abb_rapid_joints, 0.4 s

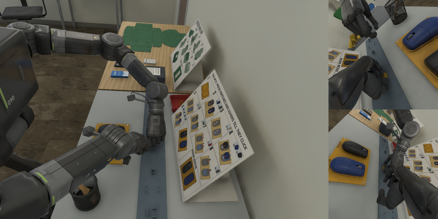R joints 103 47 -112 106 102 -37 -16, 467 -114 877, 0 1 -100, 38 93 1, 11, tips 17 28 107, 17 66 108, 6 43 74, -10 40 66, -21 39 59. L joints 84 22 -97 70 117 -50 -56, 531 4 803, -1 -3 -100, 0 100 -3, 0, tips 18 -35 106, 19 -54 108, 6 -44 68, -10 -40 60, -21 -40 55. Torso joints 251. Base. Camera 525 -576 1493, 6 76 -65, 100 -2 7
T_ROB_R: MoveAbsJ [103.2,47.3,-111.7,106.2,101.9,-37.3,-16.4], vmax, fine, tool0;
T_ROB_R: g_MoveTo 11.3;
T_ROB_R: Set_thumb [17.4,28.2,106.7];
T_ROB_R: Set_index [17.5,65.7,108.3];
T_ROB_R: Set_middle [6.5,43.3,74.0];
T_ROB_R: Set_ring [-9.7,39.9,66.2];
T_ROB_R: Set_little [-21.1,39.4,59.4];
T_ROB_L: MoveAbsJ [84.0,21.7,-97.1,69.9,116.9,-49.8,-55.8], vmax, fine, tool0;
T_ROB_L: g_MoveTo 0.0;
T_ROB_L: Set_thumb [17.9,-35.4,105.8];
T_ROB_L: Set_index [18.9,-54.4,108.0];
T_ROB_L: Set_middle [6.5,-44.0,67.9];
T_ROB_L: Set_ring [-9.6,-40.1,60.3];
T_ROB_L: Set_little [-21.2,-39.9,54.5];
Set_torso [250.6];
Set_base [0.0,0.0,0.0];

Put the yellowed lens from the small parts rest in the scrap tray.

T_ROB_R: MoveAbsJ [103.2,47.3,-111.7,106.2,101.8,-37.3,-16.3], vmax, fine, tool0;
T_ROB_R: Set_thumb [17.5,28.2,106.8];
T_ROB_R: Set_index [17.3,65.7,107.6];
T_ROB_R: Set_middle [6.5,43.3,74.2];
T_ROB_R: Set_ring [-9.8,40.1,65.6];
T_ROB_R: Set_little [-21.7,39.3,59.3];
T_ROB_L: MoveAbsJ [85.9,25.9,-97.1,74.9,115.3,-48.7,-51.1], vmax, fine, tool0;
T_ROB_L: g_MoveTo 0.5;
T_ROB_L: Set_thumb [18.6,-39.7,104.0];
T_ROB_L: Set_index [19.7,-50.1,105.7];
T_ROB_L: Set_middle [6.5,-44.0,64.4];
T_ROB_L: Set_ring [-9.7,-40.7,57.8];
T_ROB_L: Set_little [-21.3,-41.2,51.7];
Set_base [-0.1,0.1,0.0];
